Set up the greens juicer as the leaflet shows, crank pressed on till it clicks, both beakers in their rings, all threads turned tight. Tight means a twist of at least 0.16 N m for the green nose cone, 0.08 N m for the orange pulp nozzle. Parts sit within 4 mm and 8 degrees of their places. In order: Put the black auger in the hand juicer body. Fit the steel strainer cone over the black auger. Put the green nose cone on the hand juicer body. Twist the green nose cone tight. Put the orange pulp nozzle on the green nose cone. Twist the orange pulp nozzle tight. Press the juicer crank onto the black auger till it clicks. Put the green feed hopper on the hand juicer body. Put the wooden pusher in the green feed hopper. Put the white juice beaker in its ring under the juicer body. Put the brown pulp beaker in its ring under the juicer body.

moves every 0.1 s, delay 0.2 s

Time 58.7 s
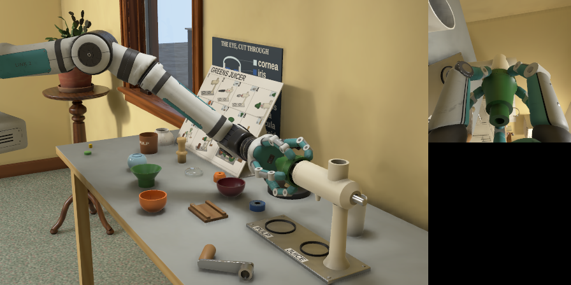C516 R543594517549500413423452457060t500463646i536488647m522531646r477531646l464488646e426539578

hold
hold
hold
R497498501
hold
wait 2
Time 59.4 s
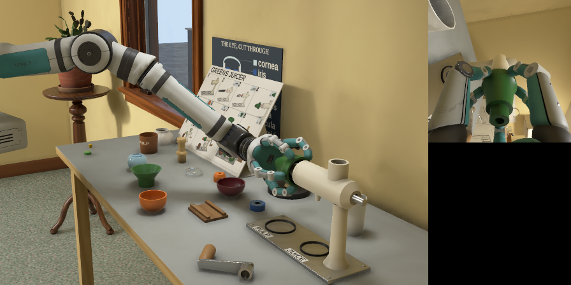C516 R543594517549500413423452457060t500463646i536488647m522531646r477531646l463488646e426539578

R500498496
R502497493
R503498491
R503498492
R502498492
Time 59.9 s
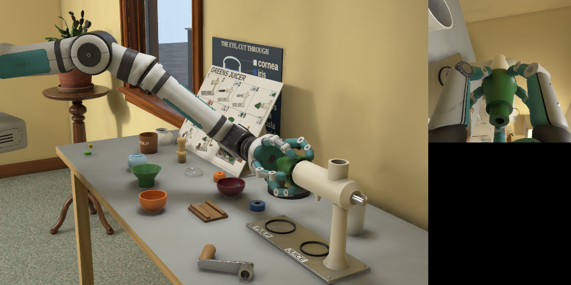C516 R544593515549500413423452457060t500463646i536488647m522531646r477531646l464488646e426539577

R502498493
R501499496
hold
hold
R499498499510500481500
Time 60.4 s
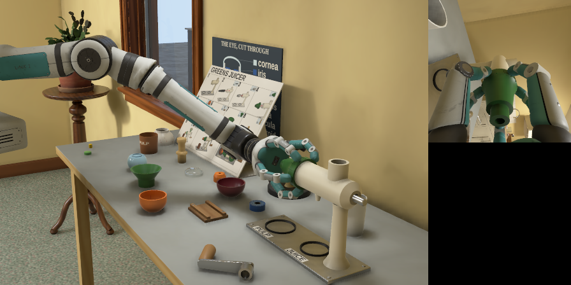C516 R545593512549500413423452457060t500463646i536488647m523531646r477531646l464488646e427542576

R500498499521500462500
R500499498525500455500i485507494m492486494l514505494
R499499498525500454500
R499499499525500453500
R499499499525500453500
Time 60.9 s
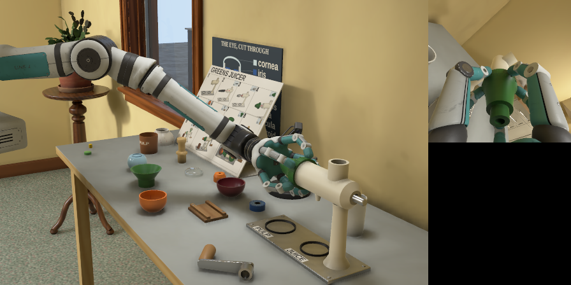C516 R546593512549500413413510451060t500463646i536488647m523531646r478532646l464489646e427542575

R499499499525500454500
R500499499525500454500
R500499499525500453500
R500499499525500453500
R500499499525500454500
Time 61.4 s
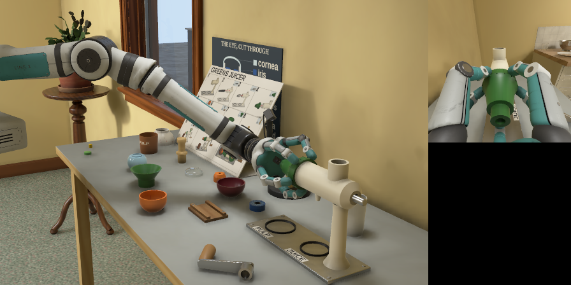C516 R546593512549500413451583472060t500463646i536488647m524531646r478532646l464489645e427542575

R500499499525499454500t500509497i485508494m491487495r507487495l513503496
R500499499525499453500
R500499499526500453500
R500499499526500453500
R500499499525500454500
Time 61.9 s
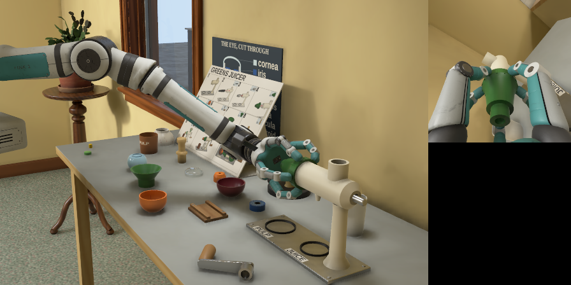C516 R545593512549500413540589522060t500462646i536488647m524531646r478531646l464488646e427543575

R500499499525500454500
R500499499525499453500
R500498499525499453500
R500498499525500454500
R500498499525500454500
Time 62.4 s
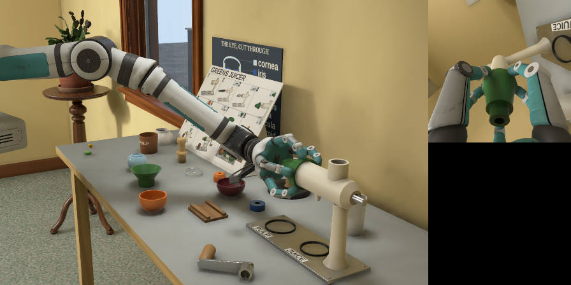C516 R546593512549500413586512549060t500462646i536488646m523530646r478531646l464488646e427543575

R500498499525500453500
R500498499525500453500
R500498499525500453500
R500498499525499453500
R500498499525499453500
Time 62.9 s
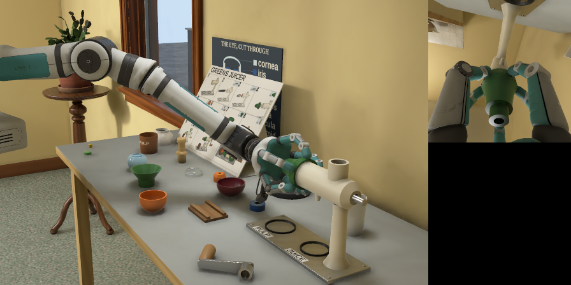C516 R546593512549500413564432535060t500462646i536488646m523530646r477530646l464488646e427543575

R499498499525500454500
R499498499525500454500
R500498499525500453500
R499498499523500456500
R499498499515500472500i485507495l514505495
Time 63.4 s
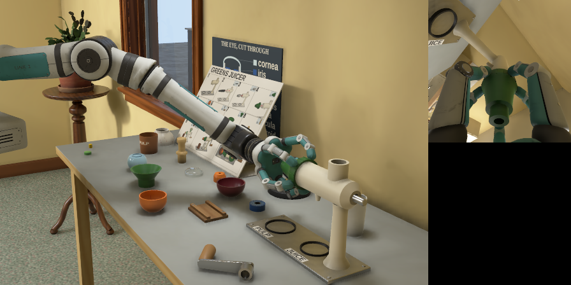C516 R546593511549501413479403487060t500462646i536488646m522531646r477531646l464488646e427542575

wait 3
Rt500505499i492503498m496493498r505494498l507503498
Rt500499500i499500500m500499500r500499500l501500500
Ri501500500m500501500r500501500l499500500
R499499499499500500500t500499500m501500500
Ri501500500m501501500r500501500
R499499499499500501500t500499500i501500500l499500500
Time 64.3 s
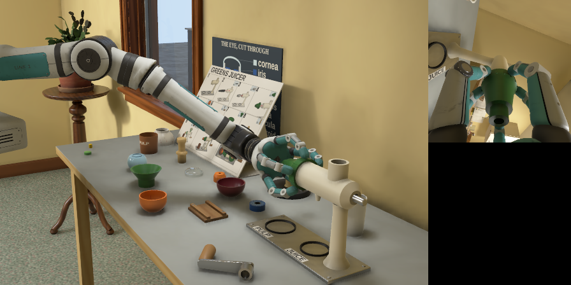C516 R546593511549500413449419471063t500461646i537488647m523532646r476532646l462487646e427542575

R499498499497500506500t500495500i505498500m503504500r497504500l495498500
R499498499494500512500t500492500i507498500m504505500r495507500l492497500
R498499500486500526500t500494500r496506500l494498500
R498499500479500539500r499503500l497499500
R499498500476500545500
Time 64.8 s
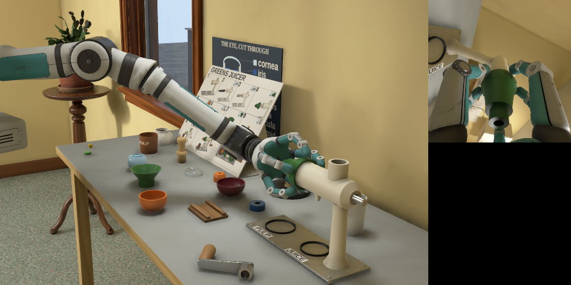C516 R546593511549500413457413476072t500456646i541487647m525535646r474535646l458486646e427543575

R499498500475500547500
R498499500475500547500
R498499501475500547500
R498498500474500546500
R499498500474500546500
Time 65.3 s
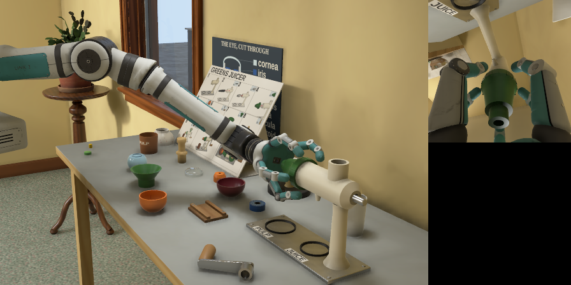C516 R546593511549501413535408519078t500453646i544486647m527538646r472539646l455485646e427543575

R499499500475500547500
R498499500475500547500
R498498500475500547500
R498498500475500547500
R499498500475500546500
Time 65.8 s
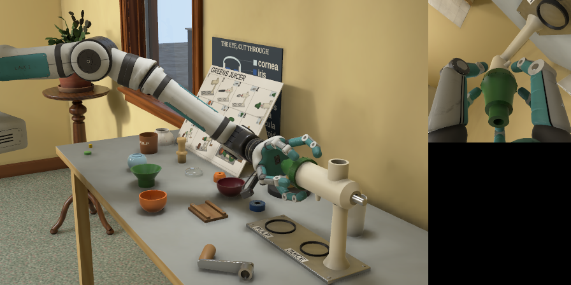C516 R546593511549500413586483549078t500453646i544486647m527538646r472539646l455485646e427543575

R499499500474500546500
R499499500474500547500
R498499500475500547500
R498498500475500546500
R498498500475500546500
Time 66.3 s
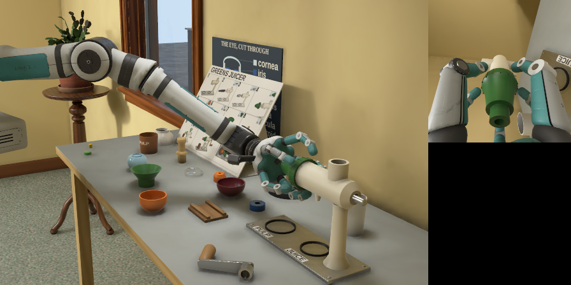C516 R546593511549500413559574533078t500453646i544486647m527538646r472539646l455485646e427543575

R499499500475500547500
R499499500475500547500
R498499500475500547500
R498498500475500547500
R498498500475499547500
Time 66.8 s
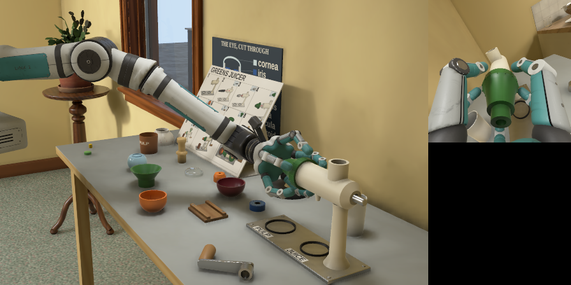C516 R546593511549500413478597488078t500453646i544486647m527538646r472539646l455485646e427543575

R499498500475499546500
R499498500474500546500
R498499500476500543500
R498499500485500528500
hold
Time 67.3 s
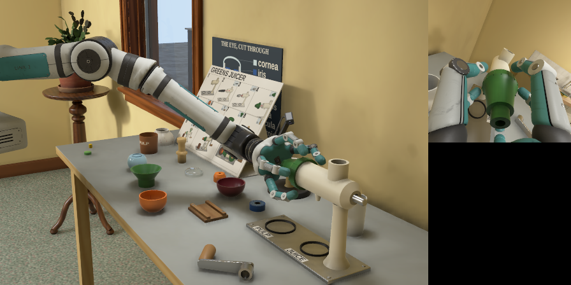C516 R546593511549500413417532454078t500453646i544486647m527538646r472539646l455485646e427543575

hold
hold
Rt500503500i496501500m498497500r501498500l503501500
Rt500505500i495502500m497496500r502496500l504502500
R499499500501500498500
R499499500503500494500t500505500i495502500m497496500r502497500l504502500
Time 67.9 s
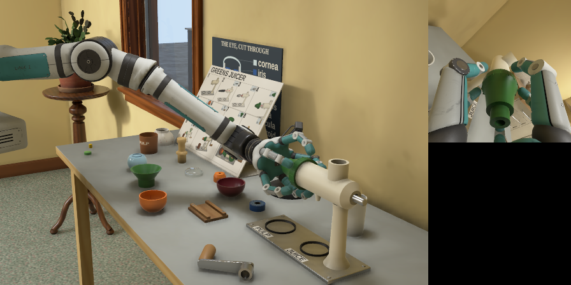C516 R546593511549500413413504451077t500454646i544486647m527538646r473538646l455485646e427543575

R498498500511500479500t500505500i495501500m497496500r502497500l504501500
R498498500520500463500t500505500i495501500r502497500l504501500
R499499500524500456500t500505500i495501500m500501500r502497501l504501501
R499499500525500455500t500499500i500501500r502497501l504501501
R498499500525500454500t500499500r500501500l504501500
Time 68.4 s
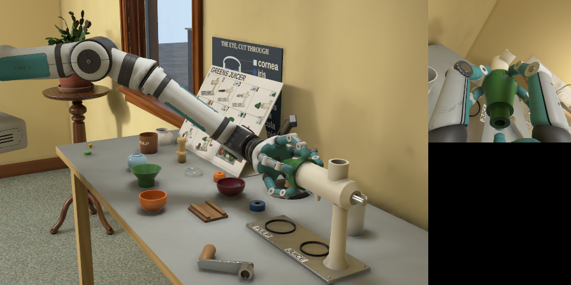C516 R546593511549500413419538455064t500461647i537488647m524532647r475534646l461488646e427543575

R498499499524500454500t500502499i497501499m499499499r501499499l501500499
R499499499524500454500t500506499i492503498m496495499r503495498l506502498
R499499499525500454500t500509497i487505496m493491497r506491497l511503496
R498499500525500455500t500510497i485506495m492489497r508489497l513504496
R499499500525500455500t500510497
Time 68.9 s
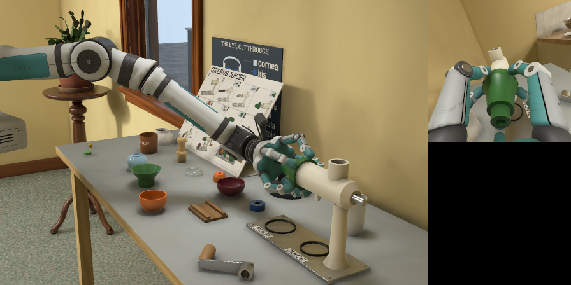C516 R546593511549500413481598489063t500462647i537487647m524533646r477533646l463488647e427543575

R499499500525500454500
R499499500525500454500r507490496
R499499500524500455500
R499499500524500455500
R499499500525500454500
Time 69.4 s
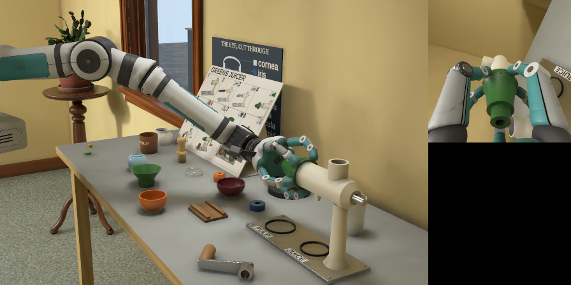C516 R546593511549500413559573534061t500463647i536487647m523532646r478531646l464488646e427543575

R499499500525500454500
R500499500525500454500
R500499500525500455500
R500499500524500455500
R500499500524500454500
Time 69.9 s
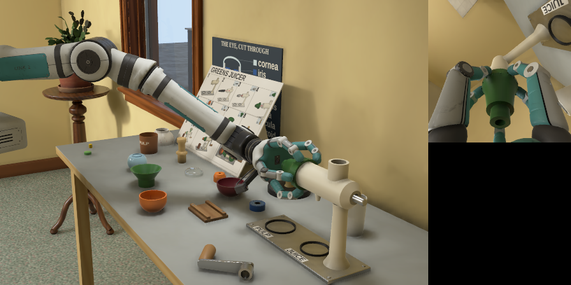C516 R546593511549500413586485548061t500462647i536487647m523531646r477531646l464488646e427543575

R500499501525500454500
R500498501525500454500
R500498500525500454500
R500498500524499454500
R499498500524500454500
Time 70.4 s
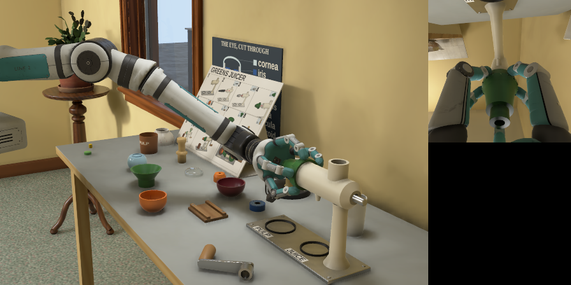C516 R546593511549500413539410521061t500463647i536488647m522532646r477531646l464488647e427544575

R499497500525500455500
R499497500524500455500i487504496m495489496
R499497500517500468500
R499498500507500486500
hold
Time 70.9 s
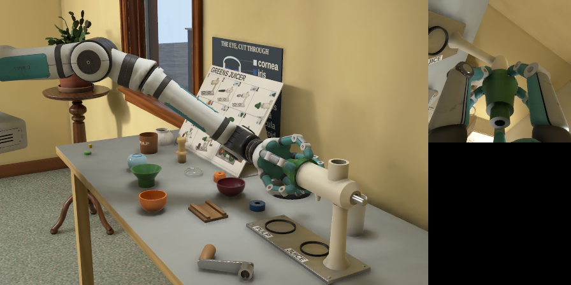C516 R546594511549500413458412476061t500463647i536488647m522532646r477532646l464488647e427544575

hold
Rt500506498i491503497m496493497r505493497l509502497
Rt500501500i498501500m499498500r501498500l502501500
Rt500499500i501500500m501500500r500501500l499500500
Rm501500500r500501500
R499498500t500499500i501500500m501501500r500501500l499500500
R499498500499500502500r500501500
R499498500497500506500t500496500i504499500m502503500r498503500l497499500
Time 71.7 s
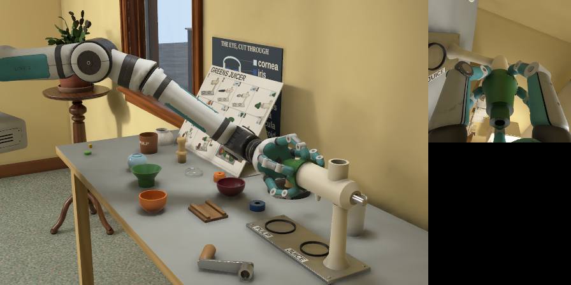C516 R546593511549500413448420471064t500461647i537487647m523533646r476533647l462488647e427544575

R498498500494500512500t500492500i507498500m504506500r495506500l493497500
R498498500486500525500m504505500l492497499
R498499500479500538500m502503500r498503500l495498500
R498500500476500544500r500500499l498500500
R499499500476500546500r501499500l501500500
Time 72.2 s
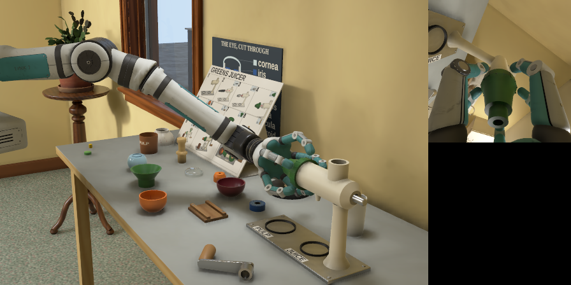C516 R546593511549500413473405485078t500454647i543486647m527538647r472539647l455485647e427543575

R499498500476500546500
R498498500476500545500
R498498500475500545500
R498498500475500546500
R499499500475500546500
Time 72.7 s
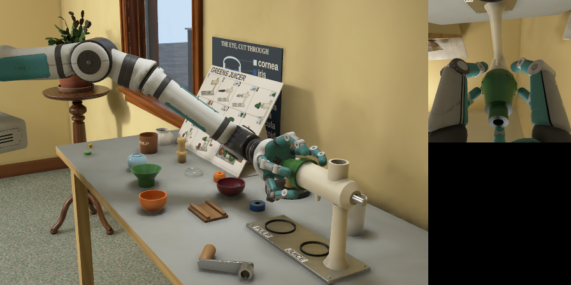C516 R546593511549500413553421530078t500453647i544485647m527538647r472538647l455485647e427543575

R499499500476500546500
R498499500476500545500
R498498500475500545500
R498498500475500546500
R499499500476500546500
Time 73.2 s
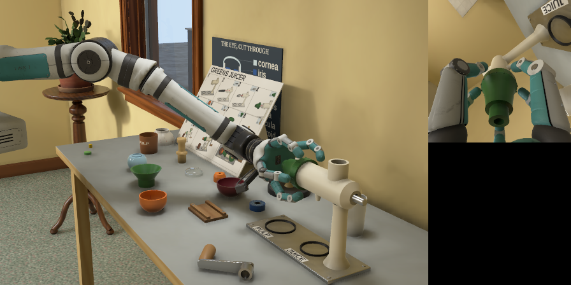C516 R546593511549500413587506549078t500453647i544485647m527538647r473538647l455485647e427543575

R499498500476500545500
R498499500475500545500
R498499500475500546500
R499499500475500546500
R499498500476500545500
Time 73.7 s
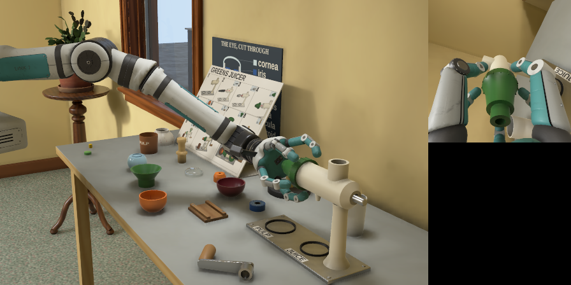C516 R546593511549500413545586525078t500453647i544485647m527538647r473538647l455485647e427543575

R498498500476500545500
R498498500475500546500
R498499500475500546500
R499499500476500545500
R499498500476499545500
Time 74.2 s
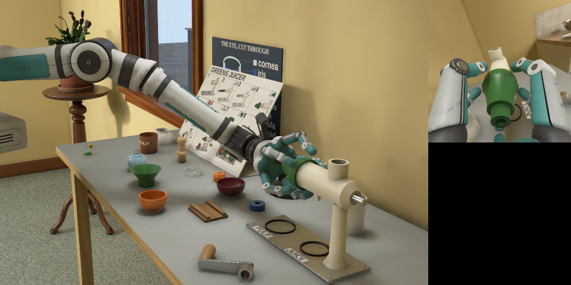C516 R546593511549500413463590479078t500453647i544485647m527538647r473538647l455485647e427543575

R498498500475499546500
R498498499475500546500
R499499499475500545500
R499499500476500545500
R498498500476500546500
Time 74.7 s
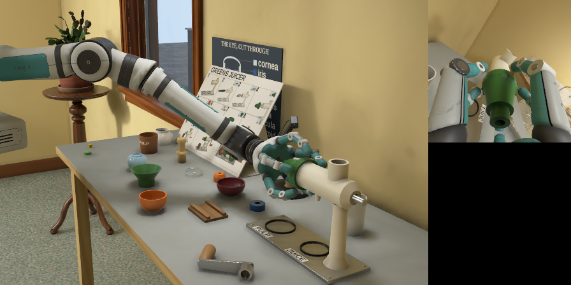C516 R546593511549500413414516452078t500453647i544485647m527538647r473538647l455485647e427543575

R498497500482500534500
R498498500491500515500
hold
R499499500500500500500
hold
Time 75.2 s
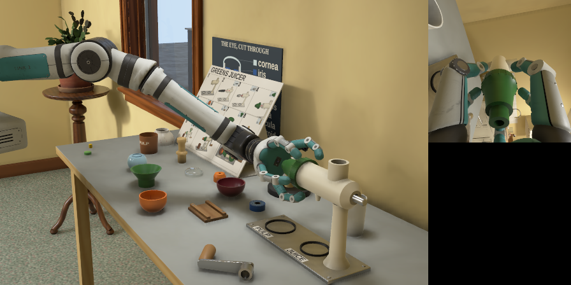C516 R546593511549500413423454457078t500453647i544485647m527538647r473538647l455485647e427543575

Rt500501500i499501500
Rt500504500i495502500m498497500r502497500l504502500
Rt500506500i494502500m497496500r503496500l505502500
R498499500501500498500t500506500i494502500r503496500l505502500
R498499500502500497500t500506500i494502500m497496500r503496500l505502500
R499498500508500485500t500506500i494502500m498496500r503496500l505502500
R499498500517500468500t500506500i494502499m498496500r503496500l505502500
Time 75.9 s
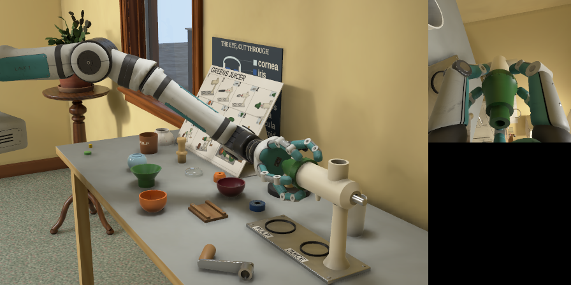C516 R546593511549500413422455456069t500458647i539487647m525535647r475535647l459487647e427543575

R498499500523500457500t500501500i499501499m497496500r500499500l505501500
R498499500525500454500t500504499i494502498m497496499r502496499l504501499
R498499500525500453500t500507497i489504496m494492497r505491497l508502497
R498499500525500453500t500510496i484506494m492489495r508488495l512504495
R499499500525500453500
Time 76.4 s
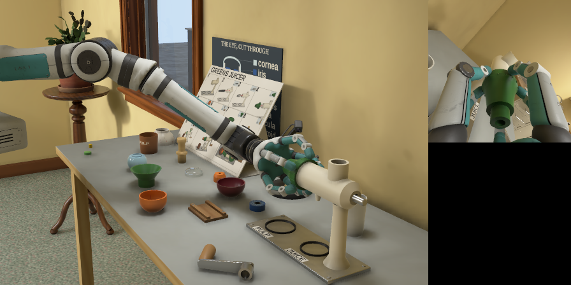C516 R546593511549500413414519452063t500462647i537488647m524533647r477533647l463488647e427543575

R498499500525500453500r507490496
R498499501525500453500i486506495
R499499501526500453500
R499499501526500453500
R498499501525500453500m491491496r505489497l511501497
